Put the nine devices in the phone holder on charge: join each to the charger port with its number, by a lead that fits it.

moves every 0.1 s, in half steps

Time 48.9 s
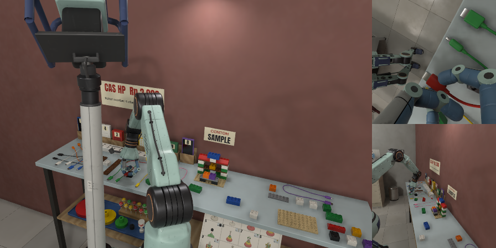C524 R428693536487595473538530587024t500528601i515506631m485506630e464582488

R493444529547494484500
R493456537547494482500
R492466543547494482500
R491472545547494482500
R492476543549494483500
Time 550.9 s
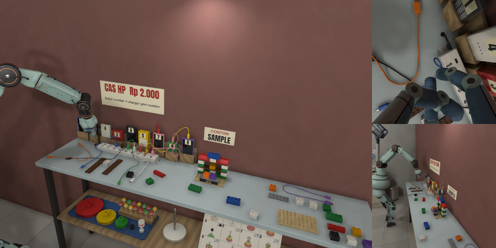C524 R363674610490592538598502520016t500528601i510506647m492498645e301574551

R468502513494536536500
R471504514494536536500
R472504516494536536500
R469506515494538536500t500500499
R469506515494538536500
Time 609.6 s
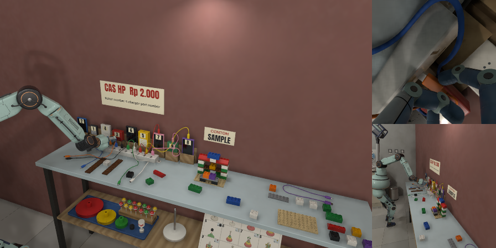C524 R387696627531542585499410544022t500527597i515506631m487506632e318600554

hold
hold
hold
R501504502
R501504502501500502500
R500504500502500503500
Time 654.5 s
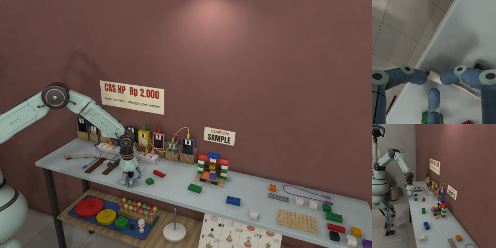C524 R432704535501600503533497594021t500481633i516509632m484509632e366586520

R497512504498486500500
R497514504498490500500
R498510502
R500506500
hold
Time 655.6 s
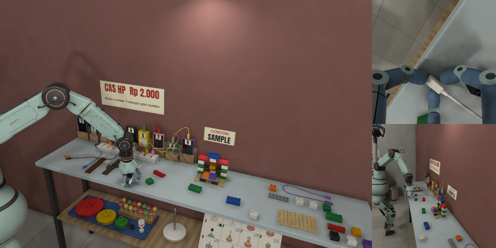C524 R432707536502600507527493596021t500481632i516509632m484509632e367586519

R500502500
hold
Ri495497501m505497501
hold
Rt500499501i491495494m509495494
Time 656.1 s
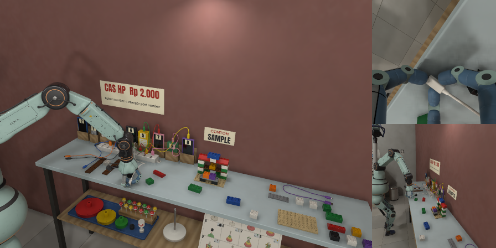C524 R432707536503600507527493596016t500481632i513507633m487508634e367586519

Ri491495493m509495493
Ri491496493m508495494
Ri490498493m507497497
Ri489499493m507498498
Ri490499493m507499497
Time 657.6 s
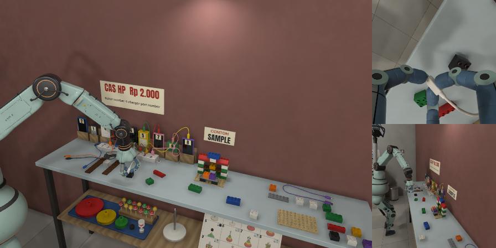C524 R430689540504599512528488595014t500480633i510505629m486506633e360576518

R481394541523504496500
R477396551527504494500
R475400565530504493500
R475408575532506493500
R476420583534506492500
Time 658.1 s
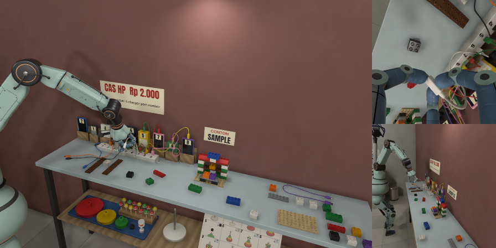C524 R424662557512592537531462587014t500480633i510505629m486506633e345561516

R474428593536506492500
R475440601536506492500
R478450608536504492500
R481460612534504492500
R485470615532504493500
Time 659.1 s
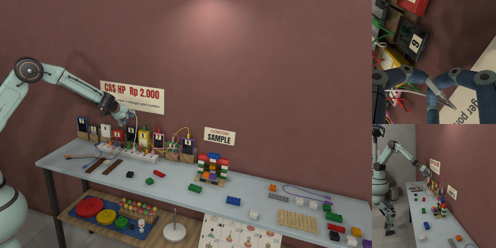C524 R419647613526563573530423556015t500480633i510505629m486506633e338562529

R512514547
R508510526502500498500
hold
hold
R500500500
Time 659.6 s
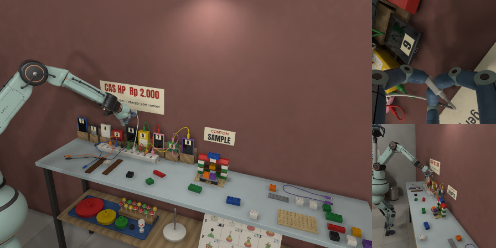C524 R420649618526562574529422555015t500480633i510505629m486506633e340565532

hold
Rt500486504
Rt500484504
Rt500484503
Rt500484502
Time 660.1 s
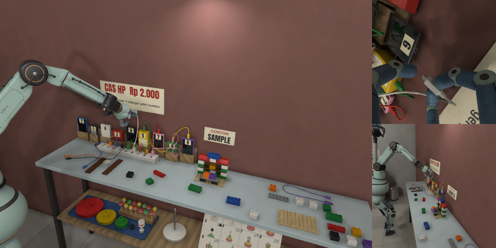C524 R420649618526562574529422555025t500464637i510504628m486505633e340565532

Rt500484500
Rt500483500i493500496
Rt500480501
Rt500480500
Rt500483499
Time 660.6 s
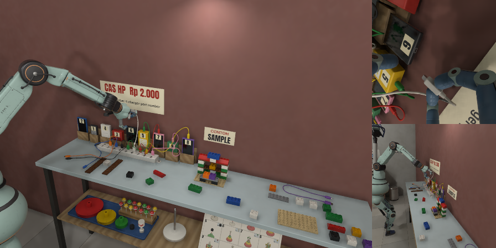C524 R420649618526562574529422555044t500435639i510504628m486505633e340565532

Rt500486499i493500497
hold
hold
R500514510498508500500
R501528520498516500500
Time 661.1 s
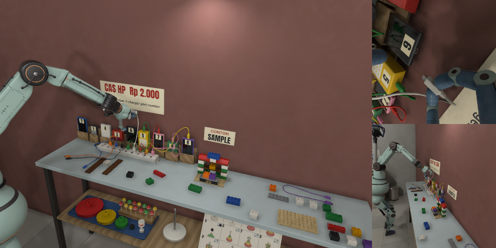C524 R420651619529563572532422555051t500424638i510504628m486505633e340566533

R500538526496522497500
R502538523496526497500
R499534516496522497500
R498530510496514497500
R501516506498508500500
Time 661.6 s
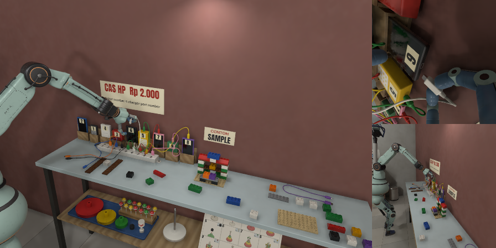C524 R421660624542564564539423551051t500424638i510504628m486505633e339569539

R502504502
R500500500
hold
hold
R503502509509498495500
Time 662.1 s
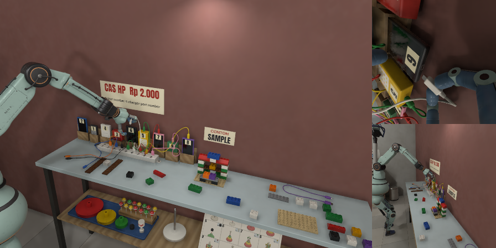C524 R421660624543564564539423550051t500424638i510504628m486505633e338569539

R505504517515498492500
R508502512
Rt500490499i496501498
R503502505500500500500i496502499
Rt500491499
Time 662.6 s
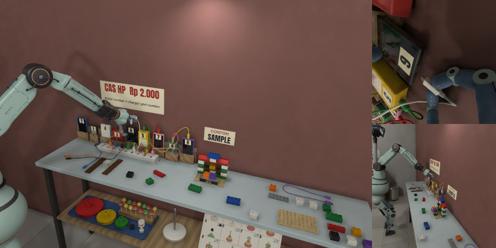C524 R422660626544558569536419546056t500416637i509501626m486505633e340571540

Rt500492498i496503500
Rt500492498
R503502505t500492498 B500501500
R508502503 B501503500
R512504500 B501505500
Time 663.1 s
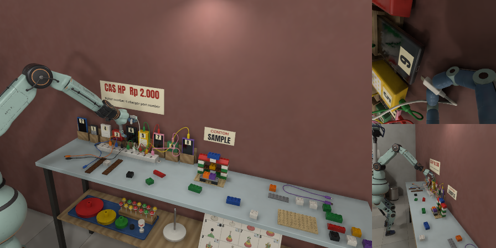C524 R422660625544558569536419545063t500406635i510501627m487505633e340571540

R516504499 B501507500
R521502497 B502509500
R523502496 B502511500
R527502496 B503513500
R527502494 B503514500
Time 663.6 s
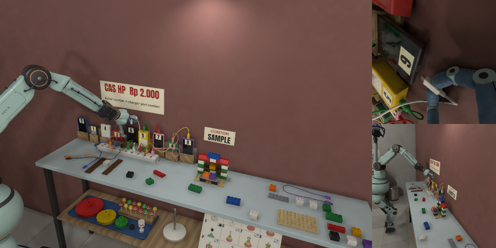C524 R422660625544558569536419545063t500405635i510501627m487505633e337573541

R530502493 B503515500
R532502493 B503515500
R532502493 B503515500
R532502493 B503515500
R530502493 B503515500
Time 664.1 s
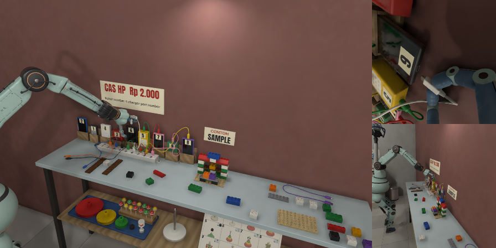C524 R422660626544558569536419545063t500405635i510501627m487505633e334575543

R530502493 B503514500
R527502494 B502513500
R525502496 B502512500
R521502495 B502511500
R519502497 B502509500
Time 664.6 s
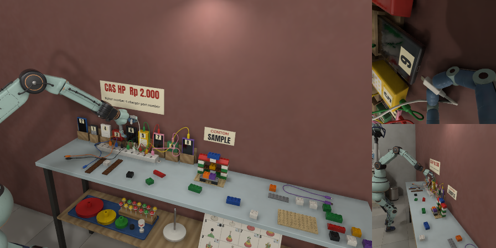C524 R422660626544558569537419545063t500405635i510501627m487505633e331578545

R514502498 B501506500
R510502500 B501504500
B501503500
hold
R501502504
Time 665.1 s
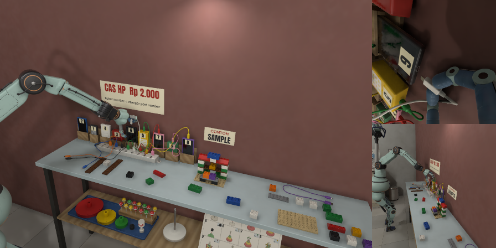C524 R422660626544558569537419545063t500405635i510501627m487505633e330579545

hold
hold
hold
R501502504502506498500
R501504504507512497500
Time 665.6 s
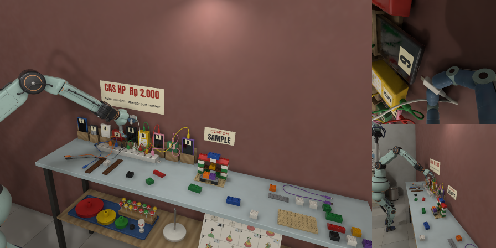C524 R422660626546556569537417543063t500405635i510501627m487505633e330579545

R501504506506514499500
R501506506504514499500
R503506507504514499500
R503508509504514499500
R503508509504512499500
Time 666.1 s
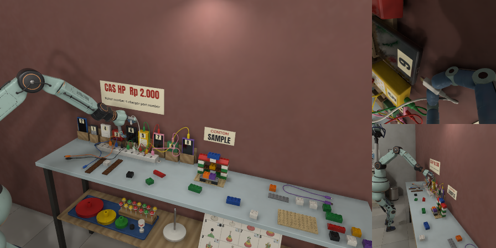C524 R422661625555551566540415534063t500405635i510500626m487506633e328578547

R504508511502512498500
Rt500495497
hold
R505506509t500495497i498503500
Rt500494497i498503501
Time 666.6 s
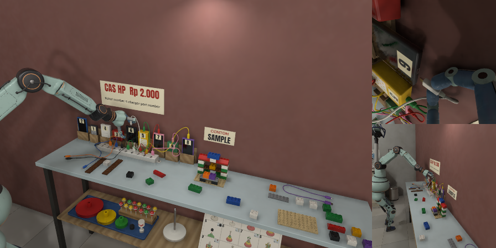C524 R422661625557550565540414531067t500400631i509500625m486506634e327578547

R505504507t500494497
R500498498498504502500
R496490485
R492482464498506502500
R487482443495506503500
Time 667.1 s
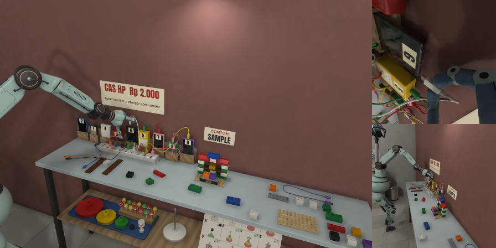C524 R421659620559552562542415531071t500394629i511502628m488506633e325574545

R487488421491502507500
R490498403488498510500
R491504395484494511500m507499496
R494506393482492513500
R491514395477490514500
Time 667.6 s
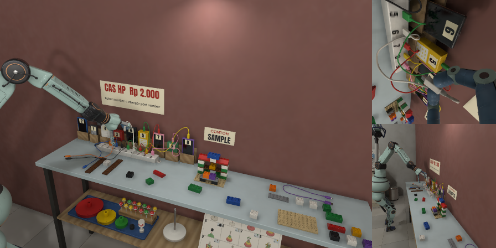C524 R418659593551564557548424543071t500394629i511502628m488506633e322565534

R491524399473490518500
R491538409466490521500
R492550417462488522500
R493560424458490519500
R490568427452492518500
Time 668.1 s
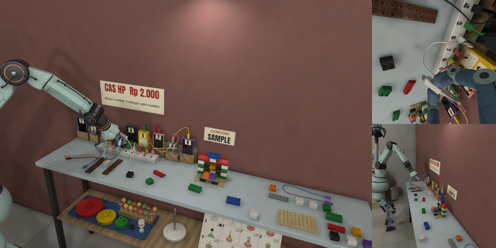C524 R415671570533587537553451569071t500394629i511502628m488506633e325565528

R491570432451492516500
R491572434449494514500
R489576433447496511500
R488578437450496510500
R488580449460496507500
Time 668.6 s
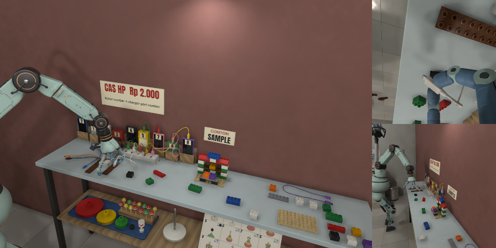C524 R411691551521598497551492585071t500394629i511502628m488506633e333573532

R492578466470496507500
R495566483483498507500
R497554491491500507500
R499538496
R498528498498500502500
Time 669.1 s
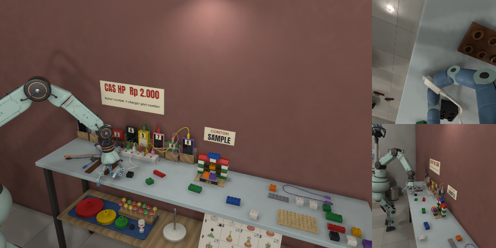C524 R410706547517598486550504586071t500394629i511502628m488506633e340584536

R498516500
hold
hold
Rt500501503i506503505m495503499
Rt500513511i505503499
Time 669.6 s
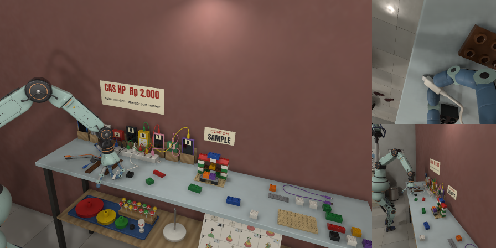C524 R410707547516598486550504586073t500394630i512502629m486507633e340585537

Rt500515512i507506504
Rt500514510i507509506m490506505
Rt500509506i506511505m492505504
Ri506512505m495503504
Rt500503502i506512505m497502503
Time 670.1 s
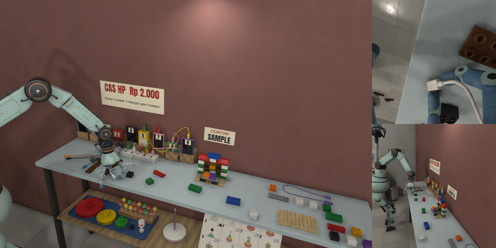C524 R410707547516598486550504586073t500412643i516511631m477513637e340585536

Rt500501501i508509505
Ri510505505m498501503
Ri512501505m498501503
Rt500499500i514498504m498501503
Rt500498500m498502503
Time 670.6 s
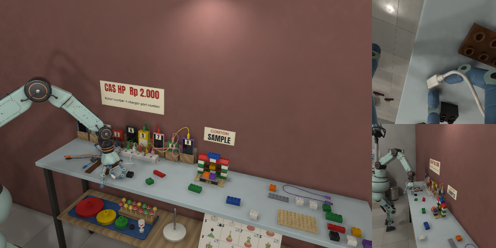C524 R410706547516598486550504586077t500412644i521511632m475513640e340585536

Ri512497504m497503503
R500504500500500502500t500496499i509497503m496504503
R500492500t500496498i505497503m495506503
R500480500i500499503m495506502
R500466500t500500499i494503502m499501500
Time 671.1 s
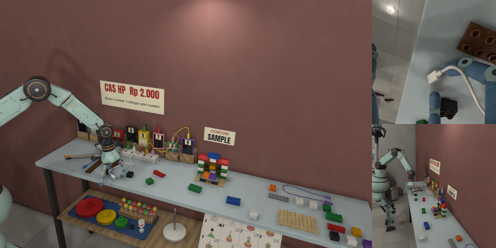C524 R410703547516598486550504586088t500407642i527507635m470519643e339584536

R500466498i492503502m503497501
R500482498t500499500i492502502m504496502
Rt500499500i494500502m504496502
Ri496499502m503497502
Rt500502501i498500503m502499502
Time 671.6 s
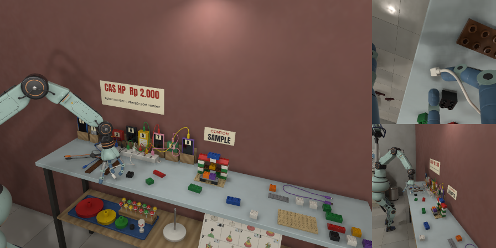C524 R410700547516598486550504586079t500407642i518510638m474514645e338581535

Rt500505502i500501503
Rt500505502i501501503
Rt500520508i502502503
Rt500521508i503502503
Rt500521507i503502503
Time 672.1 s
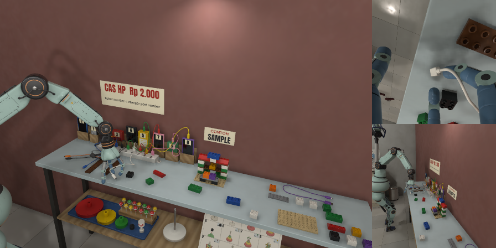C524 R410700547516598486550504586067t500427651i520512643m475515647e338581535

Rt500522505i503502503
Rt500522503i503502503
Rt500522502i503501502
Rt500517500
Rt500513499
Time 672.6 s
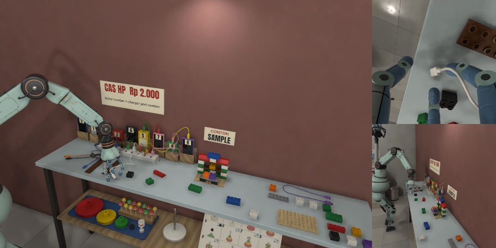C524 R410700547516598486550504586050t500458654i524514646m475515647e338581535

Rt500509498
Rt500508498
Rt500507497
Rt500501494i508505497m492504496
R501494504505496505500t500500489i503502486m497501486
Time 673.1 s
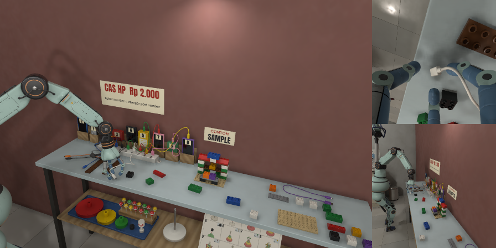C524 R410700547515598486550504587047t500468649i527515645m473516645e338581535

R503488507510490512500t500500484
R505486507512486514500t500501486i498499490m503499490
R505486507512486514500t500504491i493496497m507496497
R505486507514486514500t500504496i490494499m510494499
R505488507514486514500t500504499i493497500m505497500
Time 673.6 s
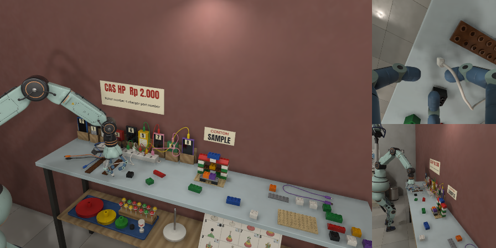C524 R411696550503600499539500592034t500472633i520511633m480511633e340582532

R505492505509492510500t500506499i495497499m505497499
Rt500507500i497499500m503499500
hold
Rt500504500
Rt500500499i498499499m502499499
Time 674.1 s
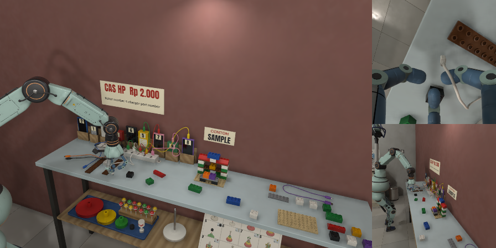C524 R411695550500600501537499593023t500479633i516510633m483510633e342583531

Rt500503498i494496497m506496497
Rt500494500i506503500m494503500
R497502504t500487504i518510508m482510508
R495504505t500483509i520511510m480511510
R493504507t500486508
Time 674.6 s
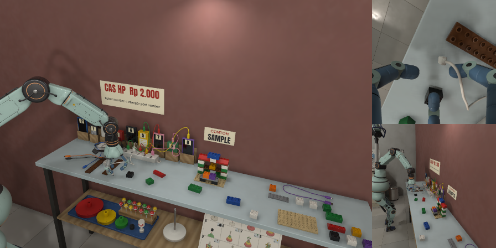C524 R411696551500600501537499593053t500466638i530517640m470517640e341583531

R493502507
R495500507
R497500506t500498501
R497500504t500499500
Rt500500499
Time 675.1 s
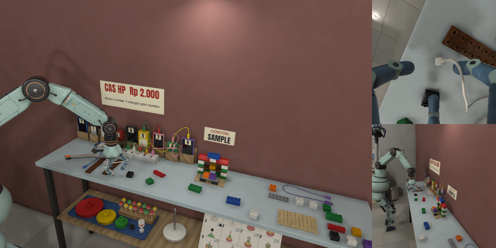C524 R409696552501600501537499593062t500460641i534519641m466519641e341583532

Rt500501500
hold
hold
R506500491
R509500481
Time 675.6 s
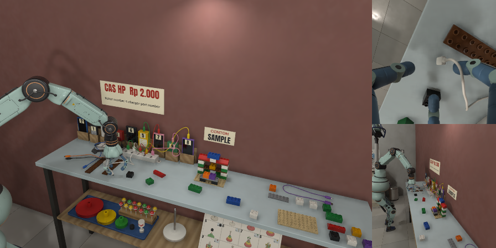C524 R410696551501600501537499593061t500461641i534519641m466519641e341583532

R515500470
R518500465
R518502465
R516504468
R510506479
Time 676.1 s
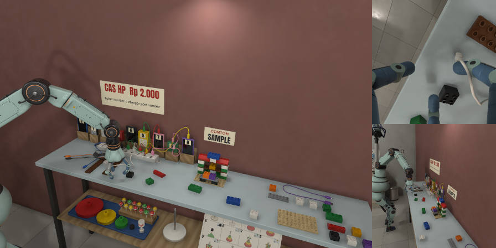C524 R414697543500600501537499593061t500461641i534519641m466519641e344584527

R506508491
R506512503
R506512513
R507512521
R507512521i501501500
